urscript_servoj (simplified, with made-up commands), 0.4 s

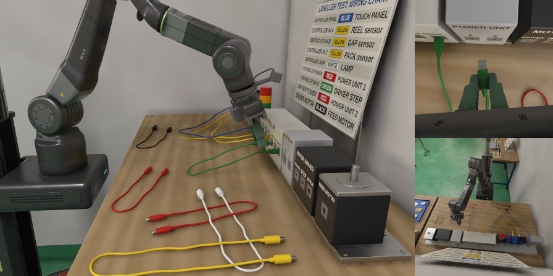R joints 18 40 72 12 50 -31, 642 -219 973, 36 5 -93, 12 -99 -1, 14. Torso joints 432. Base. Camera 455 -1025 1242, 6 95 -30, 100 -7 -1
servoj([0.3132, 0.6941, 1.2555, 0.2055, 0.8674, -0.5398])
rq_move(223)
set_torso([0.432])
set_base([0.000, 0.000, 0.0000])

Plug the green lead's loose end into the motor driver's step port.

servoj([0.4698, 0.7961, 1.1489, 0.2551, 0.8378, -0.6207])
rq_move(255)
set_base([0.000, 0.000, -0.0001])
